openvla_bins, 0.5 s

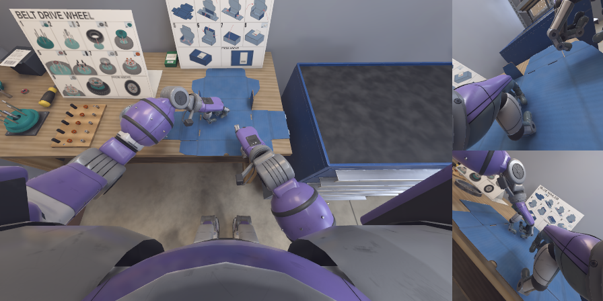R 50 -28 557, -10 8 99, -29 -96 5, 24, tips 17 20 106, 16 74 108, 6 43 75, -10 40 66. L -33 -134 651, 14 34 93, -89 45 -3, 8, tips 17 -31 104, 18 -65 108, 6 -44 74, -10 -40 66. Base. Head 0 66. Camera 536, 0 -41 -91

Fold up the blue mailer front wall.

125 140 133 131 129 136 71 127 127 128 128 130 128 128 128 128 128 128 128 128 128 128 128 128 128 39 128 129 129 128 128 128 128 128 128 128 128 128 128 128 128 128 128
